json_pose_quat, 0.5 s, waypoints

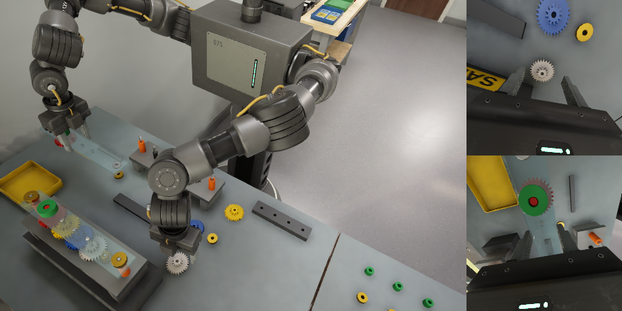R 589 -229 163, 0 0 -100, -100 -2 0, 49. L 650 178 55, -1 0 -100, -20 98 0, 74. Base. Camera 880 427 774, -60 -32 -73, -53 84 7
{"right": {"position": [0.589, -0.229, 0.163], "rotation": [0.000, -0.715, 0.699, -0.001], "gripper": 0.049}, "left": {"position": [0.650, 0.178, 0.055], "rotation": [0.004, 0.101, -0.995, 0.000], "gripper": 0.074}, "base": [0.000, 0.000, 0.000]}

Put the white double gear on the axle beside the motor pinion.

{"right": {"position": [0.589, -0.229, 0.165], "rotation": [0.001, -0.714, 0.700, -0.001], "gripper": 0.039}, "left": {"position": [0.660, 0.177, 0.054], "rotation": [0.001, 0.102, -0.995, -0.002]}}
